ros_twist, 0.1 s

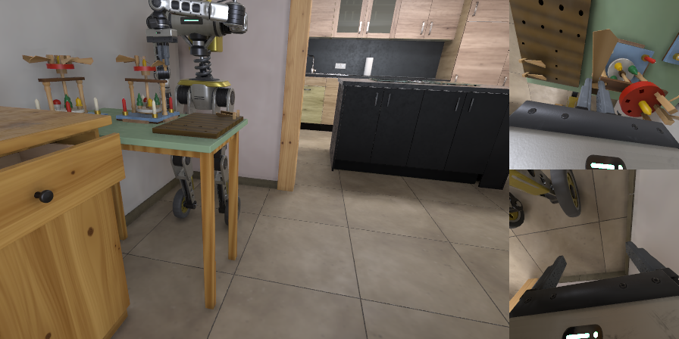R -143 -290 469, -7 5 -100, 6 -100 -5, 110. L 443 25 1023, -1 3 -100, -2 -100 -3, 10. Base. Camera 1546 650 1032, -91 -19 -36, -22 97 4

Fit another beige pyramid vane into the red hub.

right_twist: {linear: {x: 0.000, y: 0.000, z: 0.000}, angular: {x: 0.00, y: 0.00, z: 0.00}}
right_gripper: {position: 0.110}
left_twist: {linear: {x: 0.004, y: -0.209, z: 0.109}, angular: {x: 0.02, y: -0.04, z: 1.20}}
left_gripper: {position: 0.000}
cmd_vel: {linear: {x: 0.000, y: 0.000}, angular: {z: 0.00}}
